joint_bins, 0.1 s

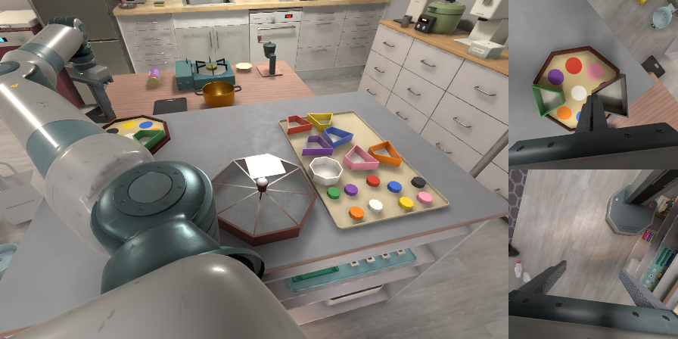R joints -13 125 28 117 -55 84 -142, 437 -394 294, 0 0 -100, 0 100 0, 128. L joints 88 118 -83 47 87 -94 -32, -21 964 99, 0 0 -100, -63 77 0, 3. Torso joints 646. Base. Head 62 44. Camera 90 74 537, 34 63 -70, 88 -47 0

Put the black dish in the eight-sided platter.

128 128 128 128 128 128 128 255 129 127 127 124 128 129 126 6 128 128 128 128 128 128
